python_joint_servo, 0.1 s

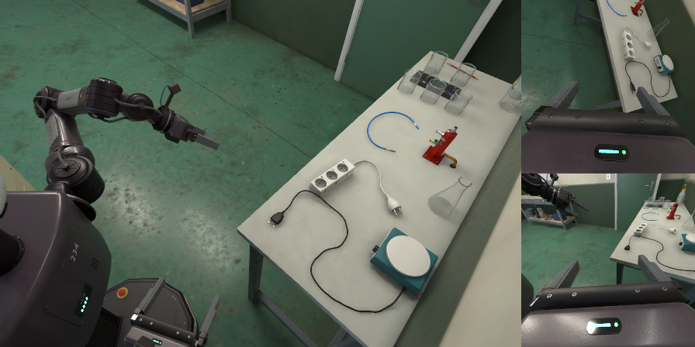R joints 32 39 8 144 -79 9 -88, 367 -44 221, 32 90 -29, 95 -33 3, 110. L joints 90 120 -44 145 -74 8 -19, 374 399 206, 77 9 -63, 42 -81 40, 110. Torso joints 584. Camera 480 -210 838, 6 60 -80, 100 -4 4
right.servo_j([0.562, 0.676, 0.134, 2.519, -1.378, 0.153, -1.538])
right.gripper.move(0.110)
left.servo_j([1.577, 2.098, -0.771, 2.526, -1.287, 0.142, -0.325])
left.gripper.move(0.110)
torso.move(0.584)

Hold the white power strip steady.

right.servo_j([0.591, 0.679, 0.128, 2.513, -1.383, 0.160, -1.520])
left.servo_j([1.572, 2.085, -0.748, 2.515, -1.305, 0.153, -0.323])
torso.move(0.560)
